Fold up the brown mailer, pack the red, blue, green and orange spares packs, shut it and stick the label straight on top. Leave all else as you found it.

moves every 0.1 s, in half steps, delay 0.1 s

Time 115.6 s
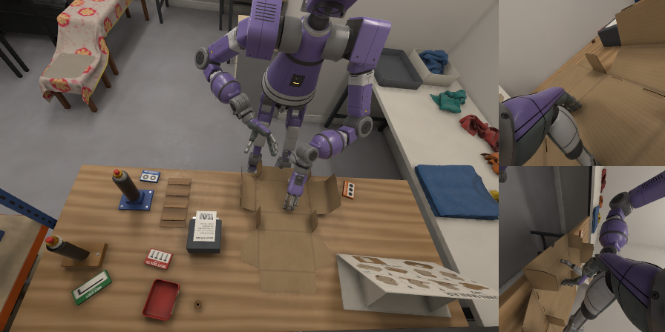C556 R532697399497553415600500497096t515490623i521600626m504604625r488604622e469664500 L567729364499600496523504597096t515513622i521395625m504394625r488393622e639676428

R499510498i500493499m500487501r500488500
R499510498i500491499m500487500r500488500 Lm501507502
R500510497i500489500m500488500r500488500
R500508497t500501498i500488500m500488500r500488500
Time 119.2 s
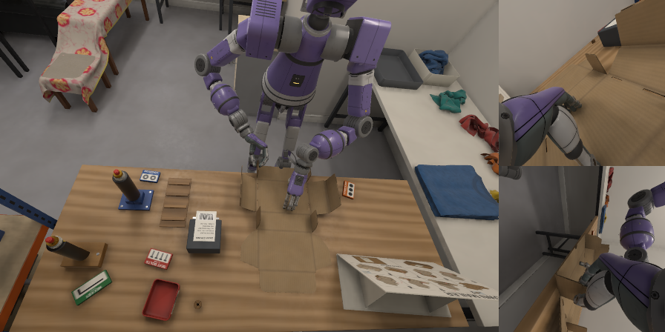C556 R532719397497553415600500497004t515538625i521558625m504557625r488557622e469667494 L567729364499600497523504597096t515513622i521395625m504394625r488393622e639676428

Rt500505500i500495500m500495500r500495500
Rt500503500i500495500m500495500r500496500
Rt501512495i499495497m500497498r500496500
R499502496t503528487i499487494m500494496
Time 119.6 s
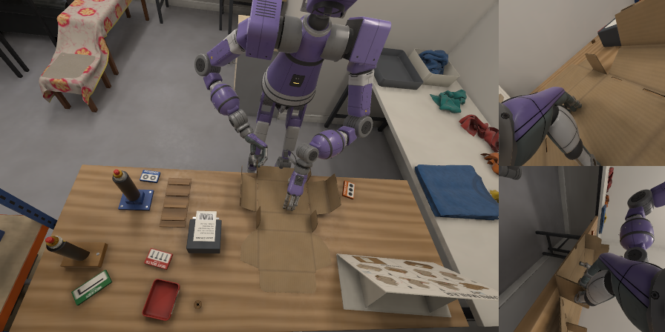C556 R532719397497553415600500497000t515539626i521555626m504553626r488552622e469667494 L567729364499600497523504597096t515513622i521395625m504393625r488393622e639676428

Rt506540477i498480490m500491494
Rt506539477i498479490m501489494r501493496
Ri497479489r501492496
R502502499t505538477i497479489
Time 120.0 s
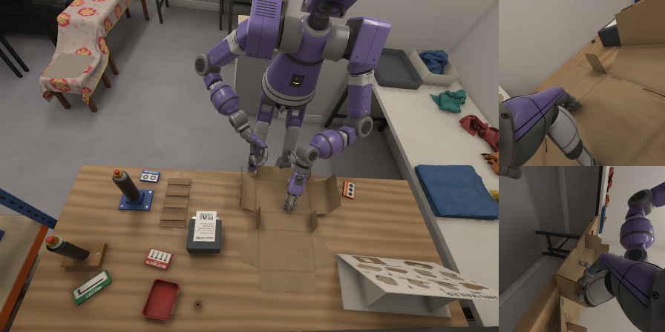C556 R532719397497553415600500497000t516542624i523554625m505553625r487551622e469667494 L567729364499600497523504597096t515513622i521395625m504394625r488393622e639676428

R503502498r501494497
hold
R503502498
hold
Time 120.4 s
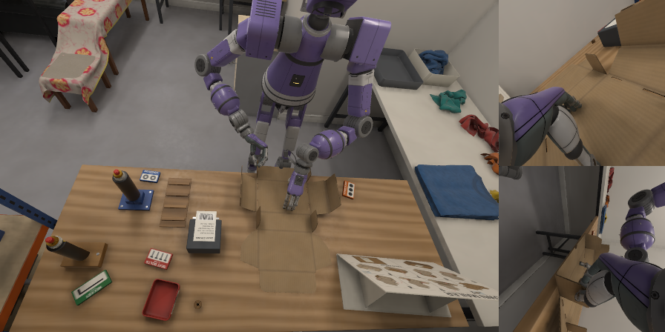C556 R532719397497553415600501497000t515542624i520554625m505553625r487551622e469667494 L567729364499600496523504597096t515513622i521395625m504394625r488393622e639676428

hold
R503502498
hold
hold
R503502498e505504504
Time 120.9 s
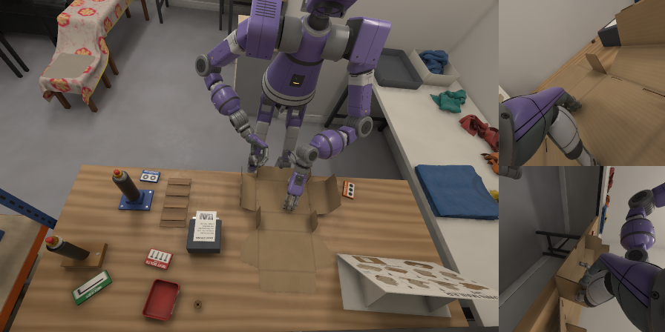C556 R533719397497553415600501497000t515542624i520554625m505553625r487551622e470667494 L567729364499600497523504597096t515513622i521395625m504393625r488393622e639676428

R503496490512500499500e506508495
R501490482528500497500e506510478
R501486474535500497500 Lm502508502
R501486472538500497500
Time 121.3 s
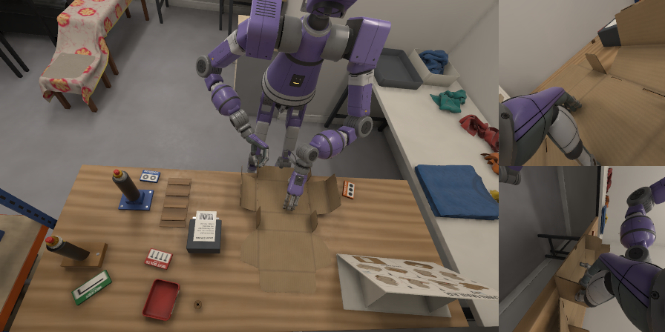C556 R533718395497562422600501497000t515542624i520554625m505553625r487551622e471669490 L567729364499600497523504597096t515513622i521395625m504393625r488393622e639676428

R502488469540502497500
R501490467540502497500
R499492466540502497500t504539477i499480490r502493497
R499496466539500496500
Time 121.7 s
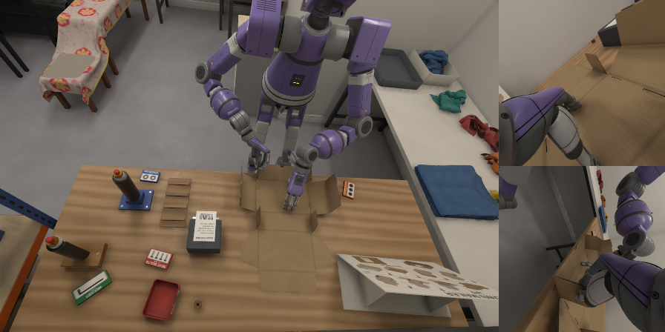C556 R533715391498581441600501497000t515542624i520554625m505553625r487551622e471671477 L567729364499600497523503597096t515513622i521395625m504393625r488393622e639676428

R501498464539502496500
R500502463540502497500
R499506466539500499500
R499508466540500497500
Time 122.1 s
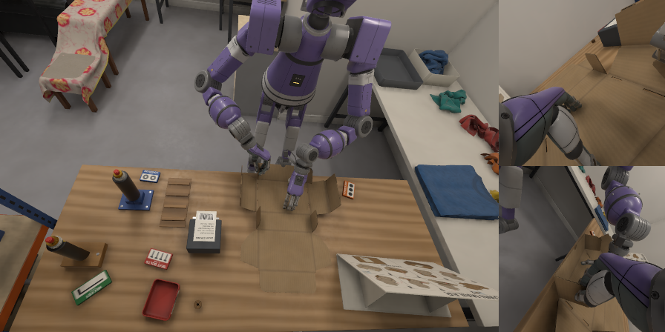C556 R533714386499594465600500497000t515542624i521553625m505553625r488552622e473671461 L567729364499600497523503597096t515513622i521395625m504393625r488393622e639676428

R499510466542502499500
R501514467540502500500
R501516467540502500500
R500518470540502497500
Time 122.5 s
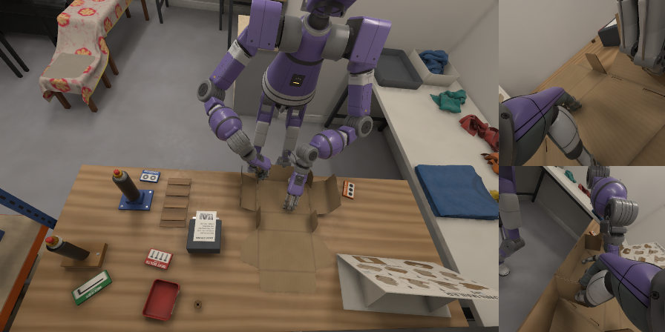C556 R532715381499600492600500498000t515542624i521553625m505553625r488552622e479670446 L567729364499600497523503597096t515513622i521395625m504393625r488393622e639676428

R500520473540502497500i498481491r501492496
R500522473539500499500
R501524474534500499500
R500524477530500500500
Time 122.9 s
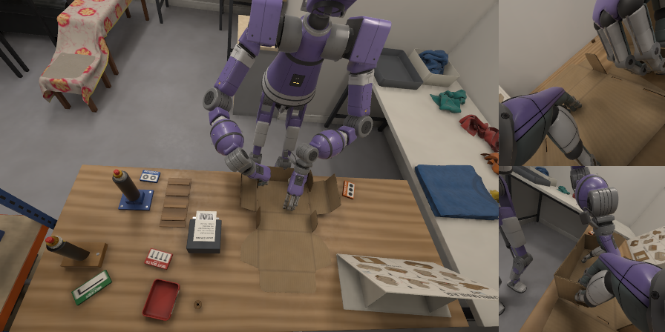C556 R532716377501599515600500497000t515542624i522553625m505553625r488551622e485667435 L567729364499600497523503597096t515513622i521395625m504393625r488393622e639676428

R500524480518502501500
R500526483508502501500
R499528486
R498528487
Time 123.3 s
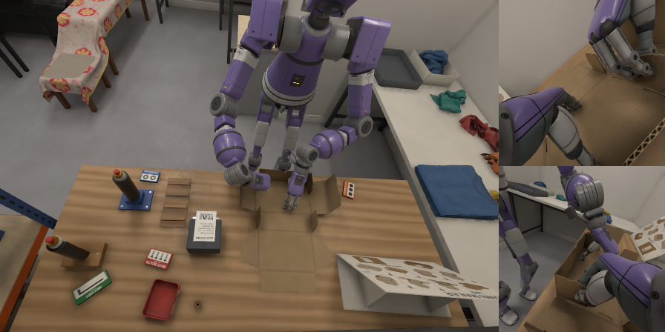C556 R532719372501596529600500497000t515542624i522554625m505554625r488551621e493664425 L568729364499600497523503597096t515513622i521395625m504393625r488393622e639676428

R497524490t504538478m499487493
R499518496
R499514498
Rm503489494r501494497 Lm501509503
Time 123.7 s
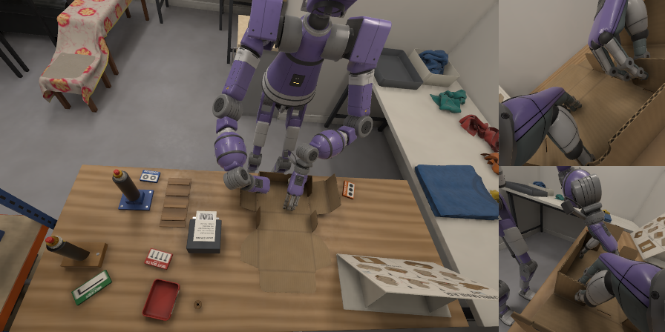C556 R532721371501596530600500497000t515542624i522553625m501554625r488550621e495663423 L568729364499600497523503597096t515513622i521395625m504393625r488393622e639676428

hold
hold
Rt503538478m501488493
hold
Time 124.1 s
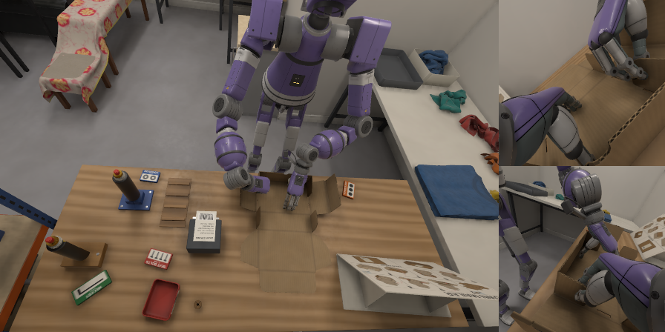C556 R532721371501596529600500497000t516542624i522554625m504554626r488550621e495663423 L567729364499600496523504597096t515513622i521395625m504393625r488393622e639676428

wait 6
Lm501509502
hold
hold
hold
Rt502538478m503487492
hold
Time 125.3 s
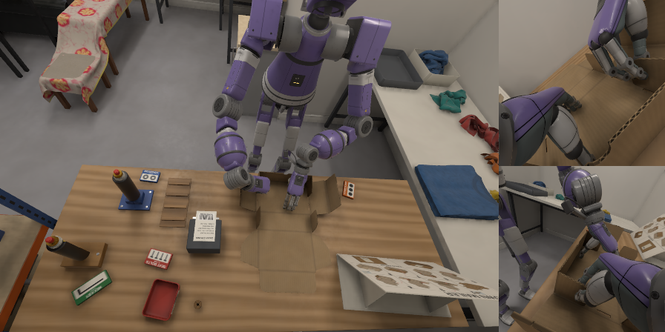C556 R532721371501596529600500497000t516542624i522554625m504554625r488550621e495663423 L567729364499600497523503597096t515513622i521395625m504393625r488393622e639676428

hold
hold
Ri497480490r500500501
hold
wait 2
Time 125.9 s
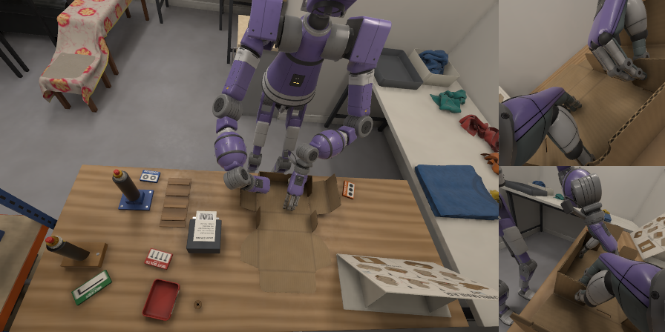C556 R532721371501596529600500497000t516542624i521554625m509554625r489545620e495663424 L567729364499600497523503597096t515513622i521395625m504393625r488393622e639676428

hold
Rt503538478m496486492
hold
L499524506506498498500
L494484492506494498500
L486440485507488500500e484488472
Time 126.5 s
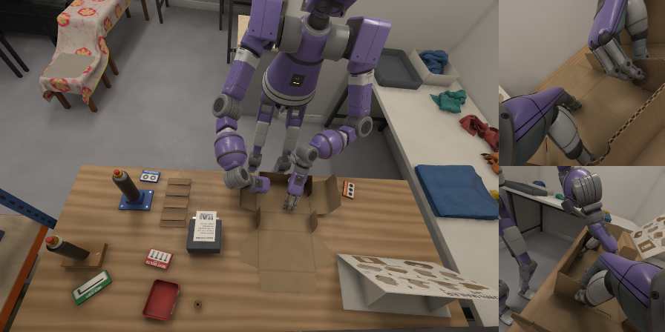C556 R532721371501596529600500497000t516543624i520554625m508554625r489545620e494663424 L567729364500600498522501598096t518509623i521395625m505397626r488393622e638676427

L479402486506486501500t499500501m500503501e480480463
L478402507507486500500t497503501m499494499e476484471
L474420539506486498500m499492498e473498488
Ri499479489m498484491 L474450569506486498500t498502499e475512506
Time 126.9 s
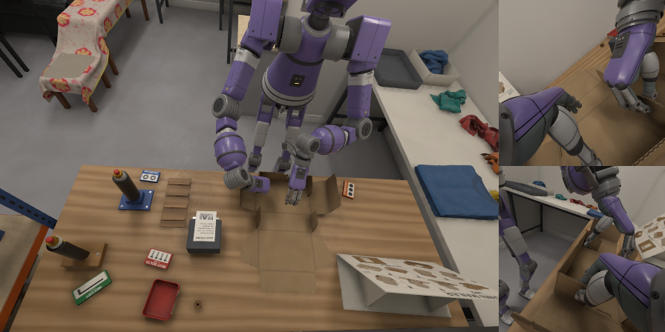C556 R532721371501596529600500497000t516543624i520554625m508554625r489545620e494663424 L563711364500600502513498599096t517511624i521395625m504398627r488393622e635673422

L474478592504486499500e476522525
Rm499485492r500502501 L478514591504488499500
Rm503487493 L485560564t500501500
L491592522504498499500
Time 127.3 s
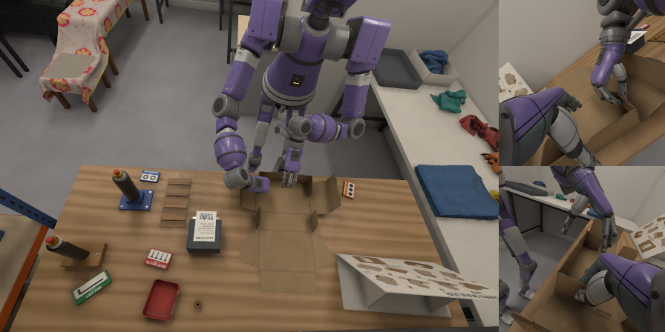C556 R532721371501596529600500497000t516543624i521554625m506555625r489546620e494663424 L558710383500600504504496600096t515512623i521395625m504394625r488393622e630678428

Rm499485491 L497602480
Rm502486492r499502501 L500586463e494502502
L500560473e496500498
Rt501524489i499487495m499491496r500501501 L498536491498500501500e498502501
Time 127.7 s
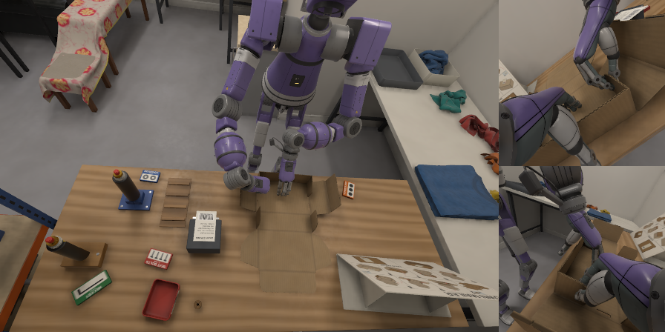C556 R532721371501596529600500497000t516543624i521554625m508554625r488547620e494663424 L558728378500600506503494600096t515512623i521395625m504394625r488393622e629679430

R497510500t500504498i500498499m496497499r501499500 L500524500
R496508498t500499500i500501500m496501500r501499499 L501526502
R496504498t500499500i500501500m499501500r500501499 L503526500
R496500498t499499500i500502500m499502500r500502500
